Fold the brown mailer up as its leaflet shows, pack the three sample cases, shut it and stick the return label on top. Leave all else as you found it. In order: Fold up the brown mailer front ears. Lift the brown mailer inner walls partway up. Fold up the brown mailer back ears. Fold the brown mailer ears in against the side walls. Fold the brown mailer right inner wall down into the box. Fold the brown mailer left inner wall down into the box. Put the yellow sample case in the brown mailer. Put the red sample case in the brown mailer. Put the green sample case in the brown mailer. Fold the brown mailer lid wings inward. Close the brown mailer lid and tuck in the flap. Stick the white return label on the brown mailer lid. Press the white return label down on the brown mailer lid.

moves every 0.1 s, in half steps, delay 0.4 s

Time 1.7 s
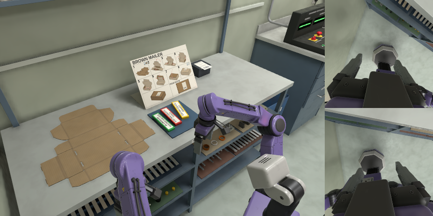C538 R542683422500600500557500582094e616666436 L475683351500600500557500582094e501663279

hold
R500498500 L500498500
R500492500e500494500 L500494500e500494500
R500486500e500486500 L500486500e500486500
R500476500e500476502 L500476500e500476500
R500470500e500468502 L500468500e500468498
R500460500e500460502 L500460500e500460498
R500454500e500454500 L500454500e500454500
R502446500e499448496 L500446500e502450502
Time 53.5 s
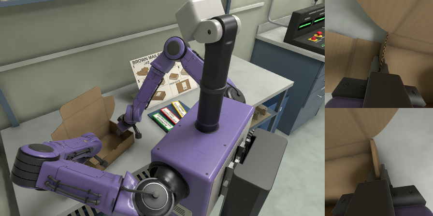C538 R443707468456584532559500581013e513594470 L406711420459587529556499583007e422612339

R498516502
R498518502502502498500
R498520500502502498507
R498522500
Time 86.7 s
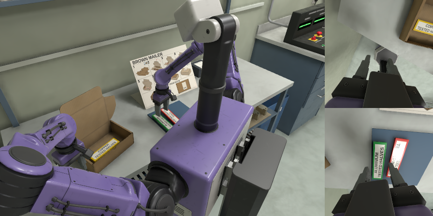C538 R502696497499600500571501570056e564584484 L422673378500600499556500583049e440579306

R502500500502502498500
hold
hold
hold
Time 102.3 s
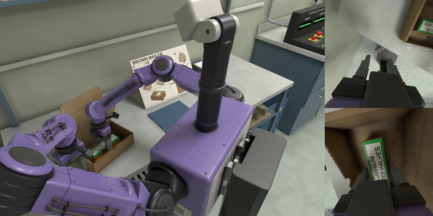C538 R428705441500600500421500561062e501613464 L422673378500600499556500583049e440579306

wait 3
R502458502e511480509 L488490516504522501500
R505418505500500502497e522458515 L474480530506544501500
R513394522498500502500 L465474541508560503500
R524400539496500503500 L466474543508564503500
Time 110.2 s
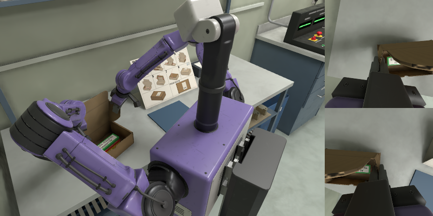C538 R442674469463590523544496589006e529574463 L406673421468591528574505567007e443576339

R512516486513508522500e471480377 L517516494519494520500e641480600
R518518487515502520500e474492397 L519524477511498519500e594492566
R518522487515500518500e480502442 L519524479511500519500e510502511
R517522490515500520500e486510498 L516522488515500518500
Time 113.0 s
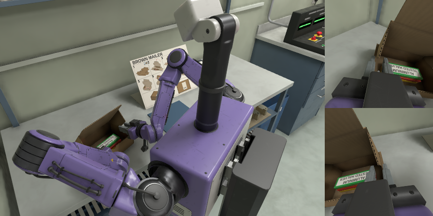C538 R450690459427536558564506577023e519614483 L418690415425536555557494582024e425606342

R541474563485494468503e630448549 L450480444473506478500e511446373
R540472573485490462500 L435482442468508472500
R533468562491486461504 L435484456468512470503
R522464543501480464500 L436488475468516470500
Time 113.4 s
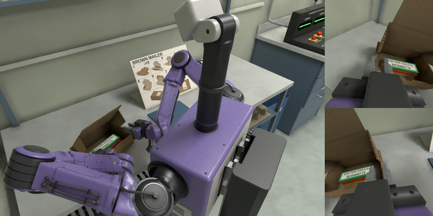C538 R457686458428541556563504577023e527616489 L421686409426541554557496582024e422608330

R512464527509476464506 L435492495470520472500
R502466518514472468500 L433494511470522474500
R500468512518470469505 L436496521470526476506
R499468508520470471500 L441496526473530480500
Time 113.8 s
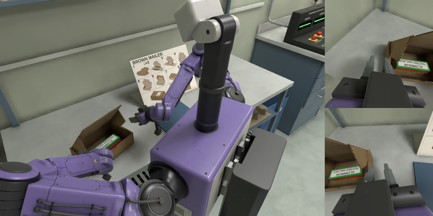C538 R464681469436560548557495582031e550605494 L409684400439563548563502578027e427596311

R499468506520470471506 L446496532478536487505
R499468504520470473500 L450496535483540494500e505488554
R496468503520470473506 L454502535486542498506e474532514
R496470499522468473500 L458506532486544500500e453564484
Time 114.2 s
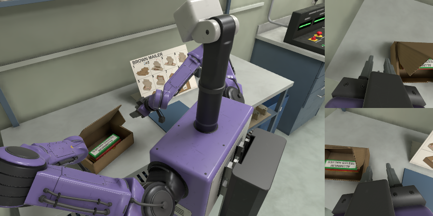C538 R464675471440567543538477589042e557599492 L398684403457580542574505567033e433584317

R493472495523468475505 L462510530486544500506e450578477
R493474493521468475500e501482490 L464510529488546502500
R493476493521468477505 L464508529488546502506
R495476491521466477500 L464508531488544502500
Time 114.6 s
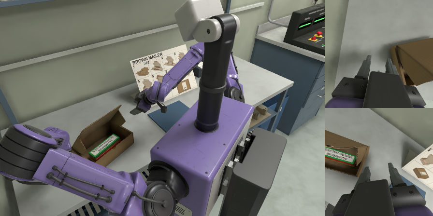C538 R464669472444572541516461591054e559593489 L389684409469585543588509546044e431587323

R492478489521466479505 L468508533488544504507
R490480487521466479500 L473510536490544503500
R490480485521466479505 L479510539493546505509
R490480485521464479500 L484512545497544506500
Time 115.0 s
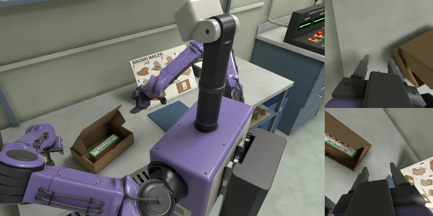C538 R462665470446575539491448585064e558589487 L382685415481588543597512519056e424601322

R490480483521464479505 L490512548499544508509
R492482485521466479500 L495512551499544508500
R492480483522466481505e486490490 L499512553499544508508
R490480483522466481500e487492492 L504514556501544508500
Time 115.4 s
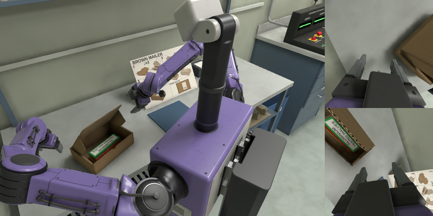C538 R461661468448577538466441573074e557586485 L378687422491590542599514491072e421610329

R492484487518472483500 L513516565501542508506
L531520580501536508500
L551520592501524506500
R500500500500498500500 L568520598501512504500
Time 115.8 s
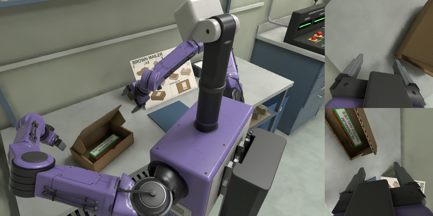C538 R459658465450578537447438557084e555584483 L378689430498590543593518467089e421616336

L562514580e524516557
L539508547
hold
L502500502
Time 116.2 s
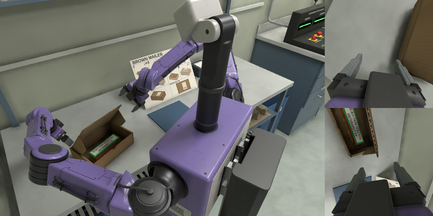C538 R458657464451579537438438548084e554583482 L384693444503590543583521449094e424623349

hold
hold
R502500502
L500498502
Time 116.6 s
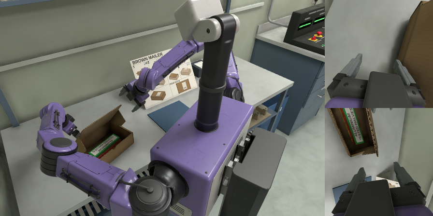C538 R458657464450578537438438548084e554583482 L390694452503590543583522449094e427625356

R502498500 L500498502
R502498500
hold
R502500500
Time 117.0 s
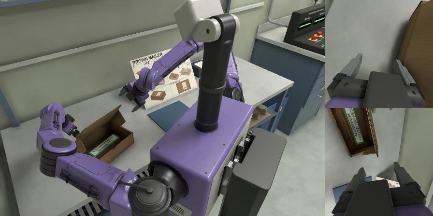C538 R458657464450579537438438548084e554583482 L390694452503590543583522449094e427625356

hold
hold
R471500466 L502500498
R442500433500500500481e415472455
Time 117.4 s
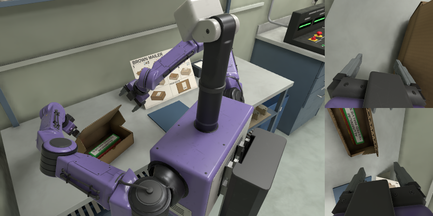C538 R459656464450578537438438548084e554583482 L390694453503590543583522449094e427625356

R422500406e388468437 L503500495
R419500396500500500473e389478431
R421498394e395484426 L503500495
R428500401e405492428 L506500499
R452500432
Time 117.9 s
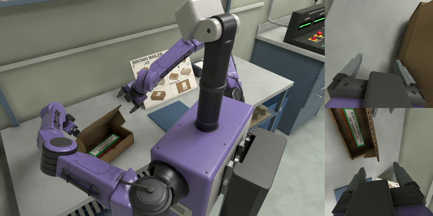C538 R453656458450579537438438548064e542579476 L391694453503590543583522449094e427625356

hold
hold
R500498500
hold
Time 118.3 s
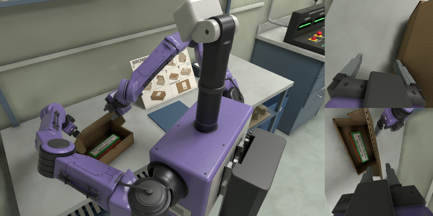C538 R439657440451579538438438548039e525576463 L391694452503590543583522449094e426624355

R500500500500500500460
hold
hold
R500500500
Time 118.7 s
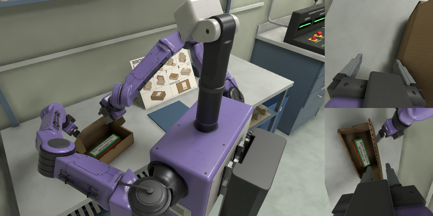C538 R438657437450578537438438548039e525576463 L392694452503590543583522449094e426624355

hold
hold
hold
Re494528529
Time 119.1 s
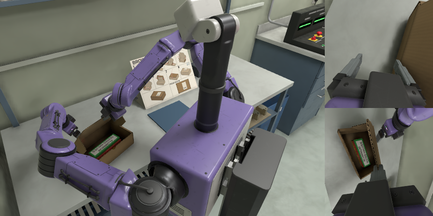C538 R437656437450578537438438548002e525576463 L392694452503590543583522449094e426624355

Re487556554
Re483578567
Re483588565
Re482592559
Re483596553
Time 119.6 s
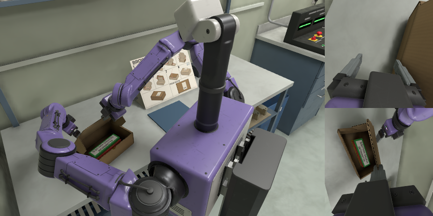C538 R438656437451578538438438548002e524580467 L392694452503590543583522449094e426624355

Re484598545
R498502500e483602535
Re486604530
Re487602522
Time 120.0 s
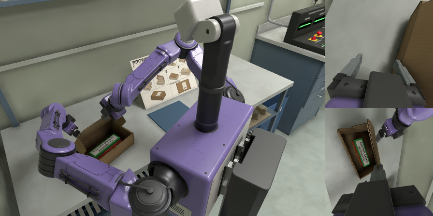C538 R438656437451579538438438548002e521592475 L392694452503590543583522449094e426624355

R500504498508498511500e489578512
R504508497517498524500
R505512495525498533500
R505514493527498537500e494514497
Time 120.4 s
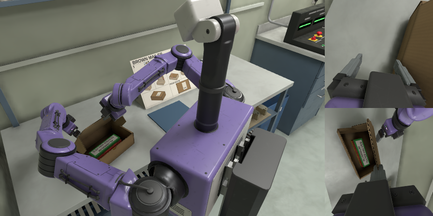C538 R438656437451578538438438548002e517613482 L392694452503590543583522449094e426624355

R505514493528498539500e489518493
R505514495530500538500e485518492
R503512495530500538500
R503514495530500538500
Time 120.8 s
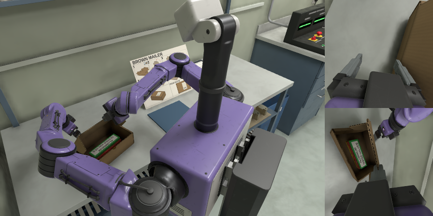C538 R438657437441567545447425540002e517618483 L392694452503590543583522449094e426624355

R502514498530500538500
R500514498530500538500e477536483
R498514500530500538500
R498516500530500538500
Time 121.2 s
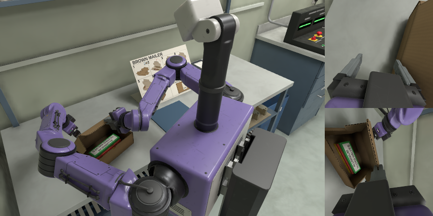C538 R440660436427539556469408524002e513621480 L391694452503590543583522449094e426624355

R498516500527500537500
R496516501527500537500
R496516503527500537500
R496516503527500537500
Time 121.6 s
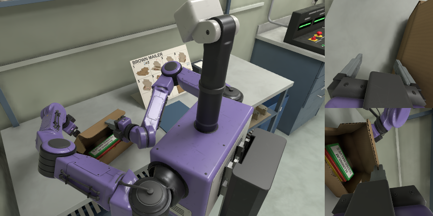C538 R440663436421510560492401506002e509628477 L391694452503590543583522449094e426624355

R496512503520500528500
R498506500
hold
hold
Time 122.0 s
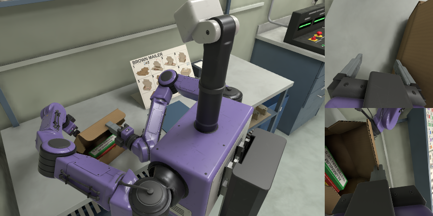C538 R439665436421485560512401491002e508635475 L391694452503590543583522449094e426624355

hold
hold
R502508500490500489524
R506516497483500476534
R511520492475500467500
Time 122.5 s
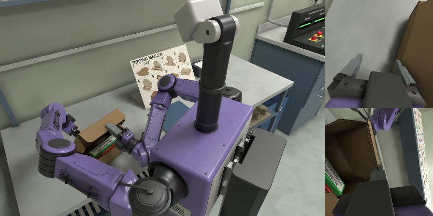C538 R439666436423474558521403485002e507641473 L391694452503590543583522449094e426624355

R515520490473500465503
R516516488473500463500
R518512485473500463500
R520508485473500463500
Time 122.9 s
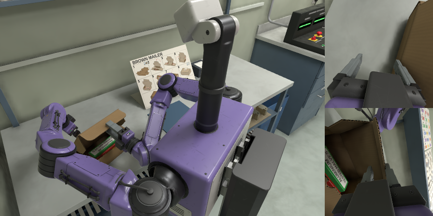C538 R440668435421488560510401493036e508638474 L392694452503590543583522449094e426624355

R520508485473500463500
R518510485473500465500
R518512485473500465500e514490516
R518516485473500463500e514494514
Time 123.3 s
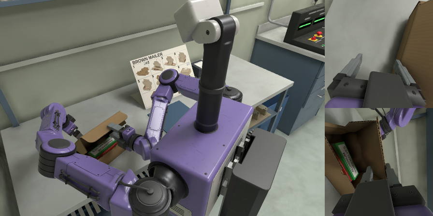C538 R443671433421513560490401508040e508635476 L392694452503590543583522449094e426624355

R518518485473500463497e514496514
R516520488473500463500e514498512
R514518488473500463497e514498512
R513516490473500463500e514498512
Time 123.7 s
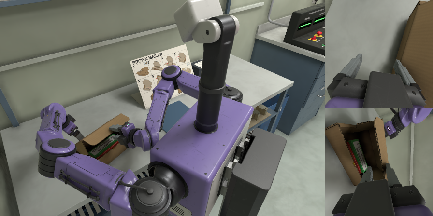C538 R446673430428543555466410526040e511632479 L392694452503590543583522449094e426624355

R511514492473500465494e514498512
R509512495473500465500e514504510
R506510497475500467494e514506512
R500508500
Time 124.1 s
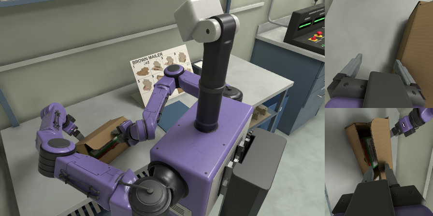C538 R449676428439563547449423538034e513631480 L392694452503590543583522449094e426624355

R493506505495500495500
R491508507505500509500
R489510508513500518500
R491512507517500524500
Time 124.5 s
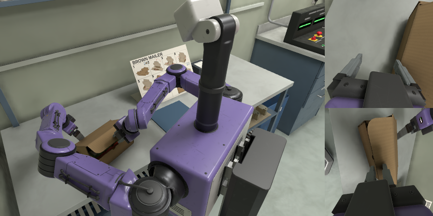C538 R450678427454581535435442549022e515631482 L392694452503590543583522449094e426624355

R491512507520500526500e493514493
R491514507520500526500e493518493
R489516508517500524500e493520491
R489516508512500516500
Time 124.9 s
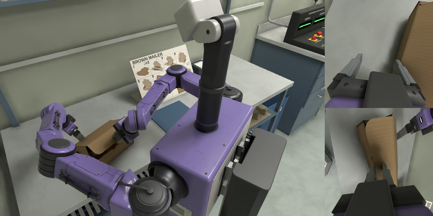C538 R449679428449577538438437547022e515632482 L392694452503590543583522449094e426624355

R487514510507500509500
R487514510500500498500
R486516512490500489497
R486516512483500478500 L502502500
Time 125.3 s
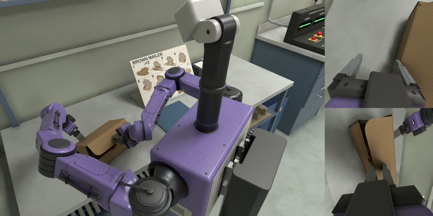C538 R448681429439564546449423539023e514635481 L392694452503590543583522449094e426624355

R486514512477500469500e514496512
R486512512473502465500e511500509
R487510510473502463492e509504507
R487510510471502464500
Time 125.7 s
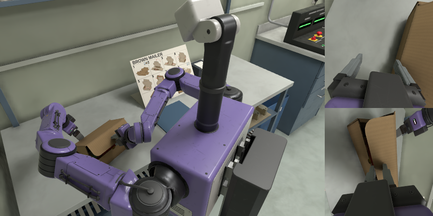C538 R446684431441567544446426540023e515635481 L391694452502590544583523449093e426624355

R489510510473500465500
R491510507476500471500
R493512507483500478500
R498518502488502488500
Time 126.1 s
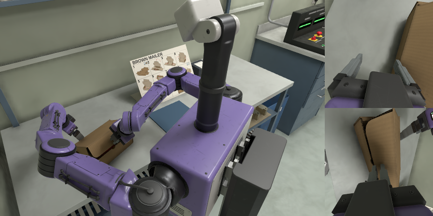C538 R445685432456583534434444550011e516635482 L391694452502590543583522449093e426624355

R502524500495502495503
R506528497498500498503e502522498
R506530497500500500497
R506530497
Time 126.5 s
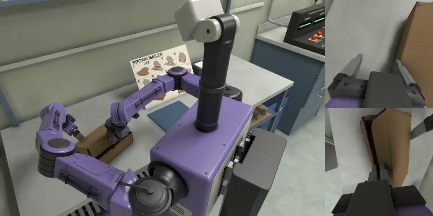C538 R444687432471593521425465556011e516635482 L391694452502590543583522449093e426624355

R506526497
R511508492499500496500
R517486490497500492500
R515452490493500491500e496472501
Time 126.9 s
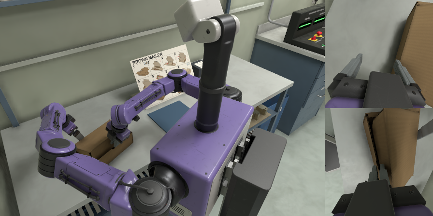C538 R445691431472594520425466557010e517638482 L391694452502590543583522449093e426624355

R509428493490500489500e496458503
R500426502490500487500e494462499
R489440510490500485500
R471468522492500489500
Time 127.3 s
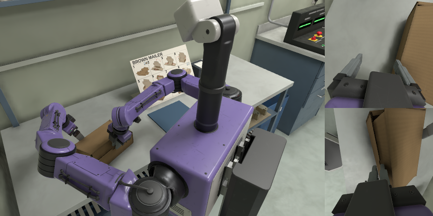C538 R447692430475595519424468557010e517638482 L391694452503590543583522449094e426624355

R454492535495500493500
R443508542495500495500e486514488
R445514542e484518486
R463526527498500498500e490526489
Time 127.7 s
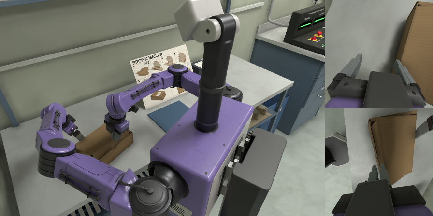C538 R446679431483598513422479559010e516631482 L392694452503590543583522449094e426624355

R484536512500500500500 L496496499
R500542500 L478476485
R506542497 L457454468500500500496
R506542497 L450436446498496500500
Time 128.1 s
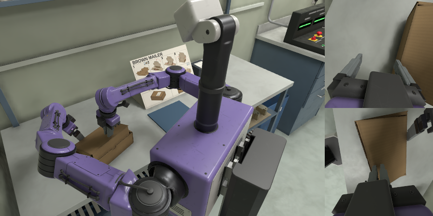C538 R437682438486598510421483559010e513633480 L392694452503590543583522449094e426624355

R504538497 L460432427496492501485
R502534498e502522498 L488444411490482503500
R502530500e502522498 L514458401487472506485
R502524500 L536472394482466504500
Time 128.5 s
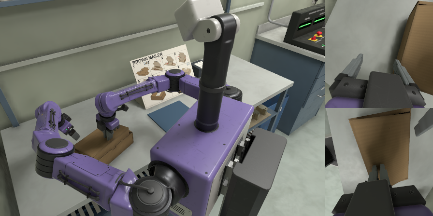C538 R437689438486598510422482559010e513637480 L386688447502590543583522449090e425621352

R502518500 L542478393480462505485
L544480393480462505500e520422429
R502500502500500500503 L544480395478462505485e525428436
R510466513503500504500 L546480395478462505500e530434441
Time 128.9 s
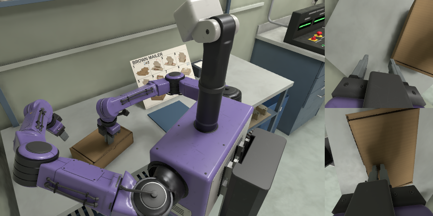C538 R437694437486598510422482559010e514640480 L386679430494593537589522460060e423607336

R522432527507500509506 L543482399480464505500
R540422555515500518500e555464547 L531488429486474504500
R555432577520500526506e585476559 L517494463
R565446592524500531500e608488562
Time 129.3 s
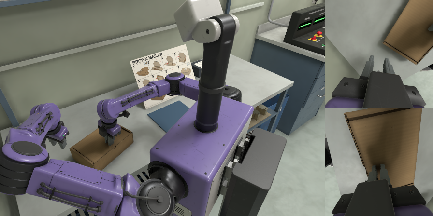C538 R437694438485598511422482559013e515640480 L394675412483596523596522480030e427594323

R568450598525500533506e619486556
R570452597525500533500e628490547
R567452590524502531500e628496537
R549466560517502520500e588494520
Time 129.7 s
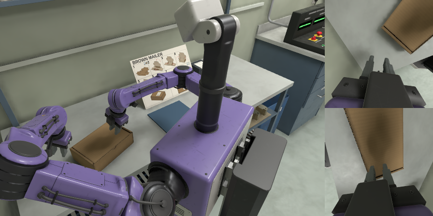C538 R446681450471593521425464556024e528635490 L397673402479596516597523490030e430589319

Re542494508
R505496509504500501500
hold
hold
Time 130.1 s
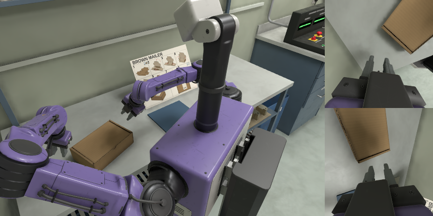C538 R458673465455583533434444550030e549634497 L398674403479597516597522489030e430589319

hold
hold
L502498500
hold
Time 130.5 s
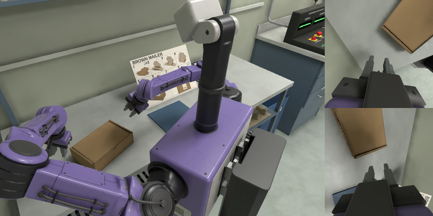C538 R458673466454582535435443549030e551633497 L397674402480597515597522489030e430589319

hold
R534496538502504502500 L502500500
R568492579506508501500
R594490608508512501500e635488499
